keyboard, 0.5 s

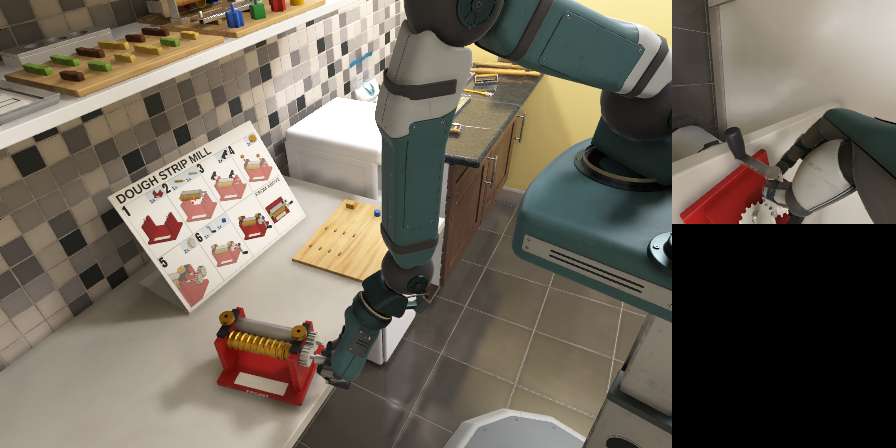R -69 637 479, -57 69 45, -28 35 -89, 3, tips 16 34 124, 16 60 125, 7 45 63. Base. Camera 1585, -5 59 81, 100 8 0

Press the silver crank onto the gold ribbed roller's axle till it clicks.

> r3 s3 x3
